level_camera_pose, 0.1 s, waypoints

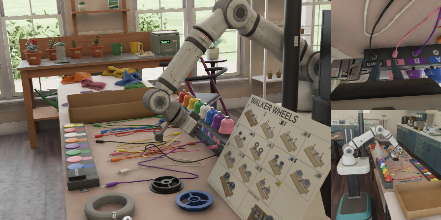R 121 431 1228, 72 66 21, -28 1 96, 26. Base. Camera 1302, -1 26 97, 100 4 0
R530608557572566521472501596026 B500500500

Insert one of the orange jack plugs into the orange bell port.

R527608563575563520473500596041
